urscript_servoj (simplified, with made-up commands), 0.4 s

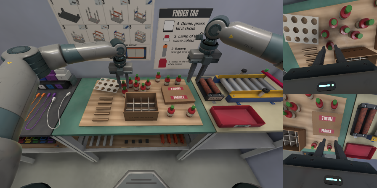R joints 93 49 -82 103 -86 99 -126, 600 -289 212, 0 0 -100, 0 -100 0, 38. L joints 90 26 -94 89 90 -85 63, 656 114 108, 0 0 -100, 1 -100 0, 38. Torso joints 684. Base. Head 0 48. Camera 135 -1 608, 67 0 -74, 0 -100 0
right: servoj([1.6168, 0.8503, -1.4362, 1.7951, -1.5032, 1.7293, -2.1925])
right: rq_move(180)
left: servoj([1.5695, 0.4561, -1.6490, 1.5561, 1.5628, -1.4896, 1.1078])
left: rq_move(179)
set_torso([0.684])
set_base([0.000, 0.000, 0.0000])
set_head([-0.0002, 0.8335])

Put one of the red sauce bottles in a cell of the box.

left: servoj([1.5573, 0.4566, -1.6517, 1.5591, 1.5522, -1.4811, 1.1110])
set_base([0.000, 0.000, 0.0003])
